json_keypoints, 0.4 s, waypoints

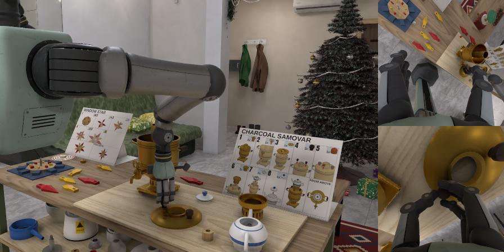R 494 -136 58, 0 -2 -100, -65 -76 2, 21, tips 0 -14 143, 23 3 141, 0 24 147, -23 4 142. L 358 347 530, 43 -6 -90, 52 -80 30, 126, tips 0 76 145, 23 -74 147, 0 -74 147, -23 -74 147. Base. Camera -381 -818 536, 82 54 -19, 55 -83 1
{"right": {"points": [493.9, -133.5, 177.8, 506.8, -120.7, 57.5, 480.4, -151.4, 58.2], "thumb": [0.0, -13.9, 143.4], "index": [23.0, 3.1, 141.2], "middle": [0.0, 24.3, 147.5], "ring": [-23.0, 3.9, 141.6]}, "left": {"points": [306.3, 355.0, 638.1, 395.6, 288.9, 552.2, 319.9, 405.6, 507.7], "thumb": [0.0, 75.7, 144.9], "index": [23.0, -74.1, 146.5], "middle": [0.0, -74.1, 146.5], "ring": [-23.0, -74.1, 146.5]}, "base": [0.0, 0.0, 0.000]}

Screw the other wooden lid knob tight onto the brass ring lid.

{"right": {"points": [496.4, -139.5, 177.6, 508.3, -141.6, 57.5, 482.8, -141.8, 57.7], "thumb": [0.0, 8.2, 132.6], "index": [23.0, 1.7, 141.2], "middle": [0.0, -5.6, 137.5], "ring": [-23.0, 2.5, 141.5]}, "left": {"points": [305.8, 354.4, 638.1, 395.2, 288.3, 552.2, 319.5, 405.1, 507.8]}, "base": [-0.1, 0.1, 0.000]}
